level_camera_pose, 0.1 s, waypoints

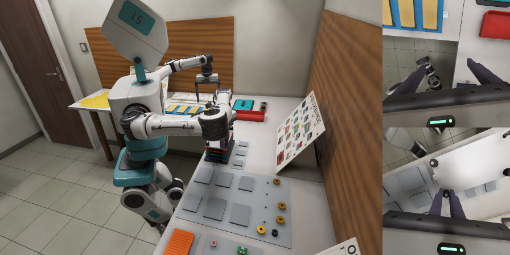R 108 605 851, 0 100 0, 76 0 66, 19. L 63 536 1261, 0 100 0, 99 0 -13, 122. Base. Camera 1516, -5 50 86, 100 9 0
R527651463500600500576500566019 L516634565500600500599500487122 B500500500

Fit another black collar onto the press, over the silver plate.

R527651463500600500576500565032
